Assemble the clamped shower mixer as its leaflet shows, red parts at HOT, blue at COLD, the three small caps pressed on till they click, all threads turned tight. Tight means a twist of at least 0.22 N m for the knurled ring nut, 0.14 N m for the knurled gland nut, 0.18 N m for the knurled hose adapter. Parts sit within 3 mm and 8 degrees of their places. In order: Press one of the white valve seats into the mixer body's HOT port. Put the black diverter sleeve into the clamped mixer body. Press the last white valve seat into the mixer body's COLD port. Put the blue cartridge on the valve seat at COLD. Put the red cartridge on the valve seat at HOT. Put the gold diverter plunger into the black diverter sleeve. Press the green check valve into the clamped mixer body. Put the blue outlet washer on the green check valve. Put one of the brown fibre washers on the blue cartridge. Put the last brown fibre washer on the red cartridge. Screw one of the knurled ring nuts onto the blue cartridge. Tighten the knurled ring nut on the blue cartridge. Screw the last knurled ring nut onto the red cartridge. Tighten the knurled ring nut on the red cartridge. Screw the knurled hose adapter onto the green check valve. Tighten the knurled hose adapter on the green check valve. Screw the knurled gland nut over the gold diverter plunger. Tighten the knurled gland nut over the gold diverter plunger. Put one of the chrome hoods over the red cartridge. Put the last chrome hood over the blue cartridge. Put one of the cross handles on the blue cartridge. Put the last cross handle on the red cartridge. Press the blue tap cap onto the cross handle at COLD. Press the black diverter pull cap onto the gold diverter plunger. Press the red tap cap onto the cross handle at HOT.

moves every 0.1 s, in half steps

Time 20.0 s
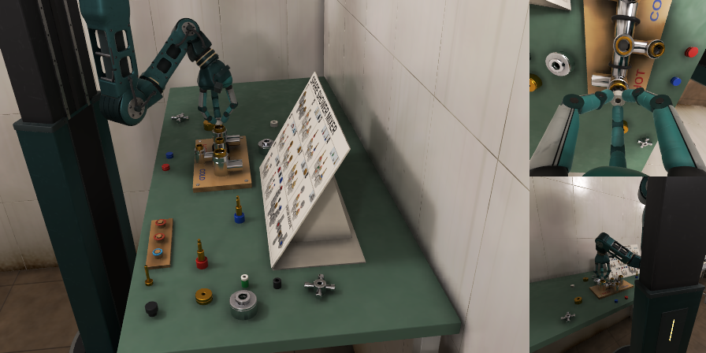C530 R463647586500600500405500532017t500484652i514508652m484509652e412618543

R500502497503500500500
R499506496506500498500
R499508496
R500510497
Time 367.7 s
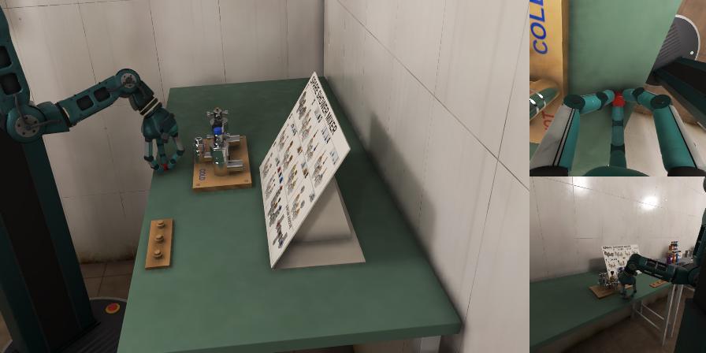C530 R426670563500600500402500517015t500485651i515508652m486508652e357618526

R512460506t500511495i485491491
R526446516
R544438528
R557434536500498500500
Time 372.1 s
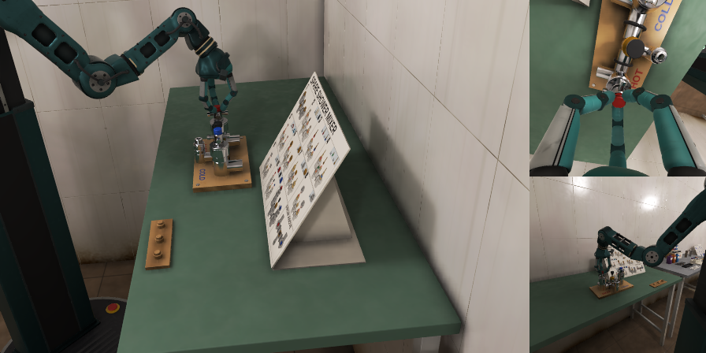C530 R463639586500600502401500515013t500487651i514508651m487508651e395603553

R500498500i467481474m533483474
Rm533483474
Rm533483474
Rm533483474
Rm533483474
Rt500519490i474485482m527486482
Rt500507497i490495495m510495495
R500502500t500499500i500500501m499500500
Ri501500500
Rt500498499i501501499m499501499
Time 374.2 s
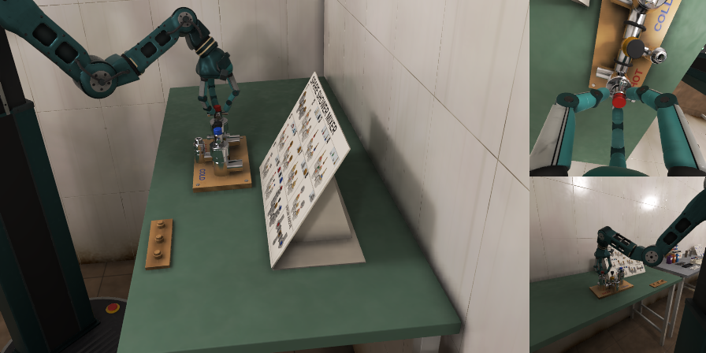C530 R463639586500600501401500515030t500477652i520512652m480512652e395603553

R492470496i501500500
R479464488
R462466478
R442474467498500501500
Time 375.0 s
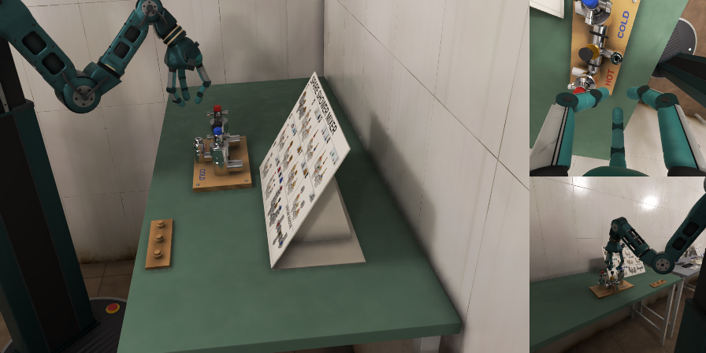C530 R444628575500600501401500515031t500476652i521512652m480512652e384610546

R466494480
R483498490
hold
R500500500498500501500
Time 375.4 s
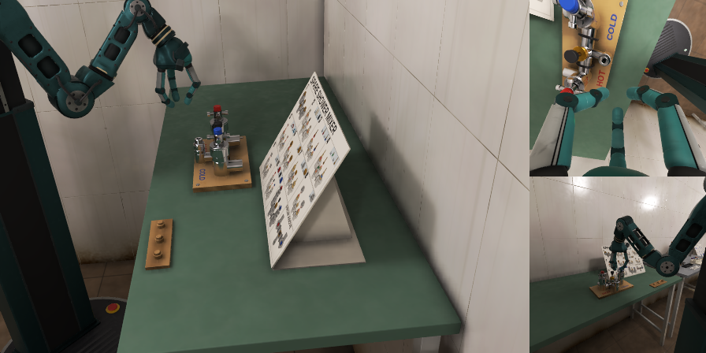C530 R439628572500600501401500515031t500476652i521512652m480512652e381612544

hold
hold
hold
hold
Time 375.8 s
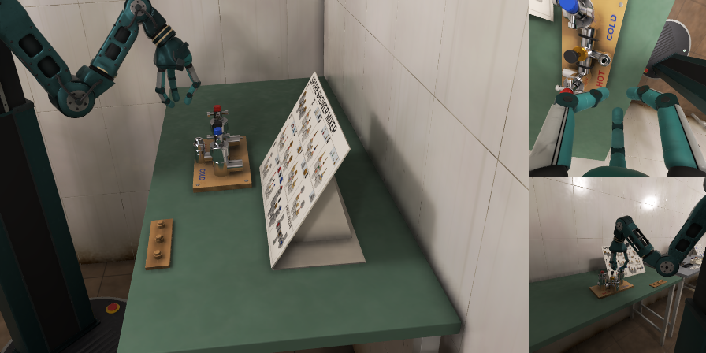C530 R439628572500600500401500515031t500476652i521512652m480512652e381612545

hold
hold
hold
hold
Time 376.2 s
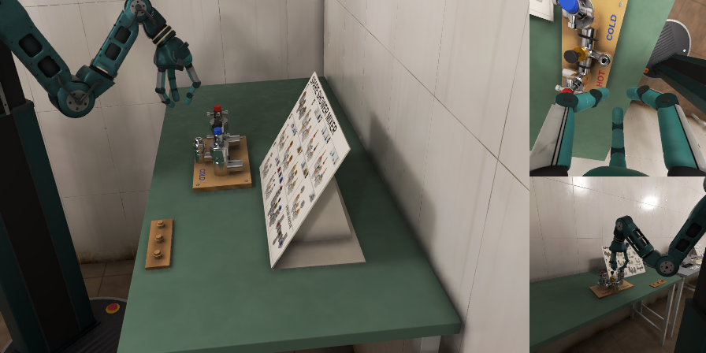C530 R439628572500600500401500515031t500476652i521512652m480512652e381612545

done
